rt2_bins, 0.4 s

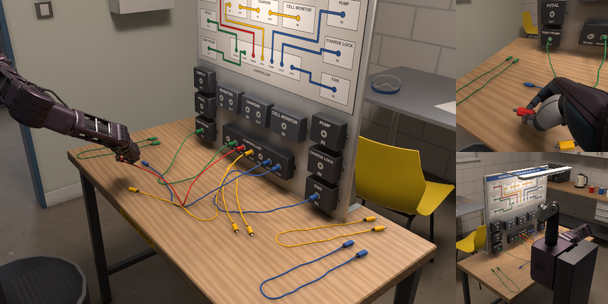R 370 -317 892, -21 63 -75, 98 10 -20, 3, tips 12 28 105, 13 50 106, 5 38 53, -8 36 47, -18 35 43. Base. Camera -135 -1566 1568, 54 71 -45, 79 -61 0

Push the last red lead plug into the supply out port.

0 156 132 155 127 138 74 255 128 128 128 128 128 128 128 128 128 128 128 128 128 128 128 128 128 128
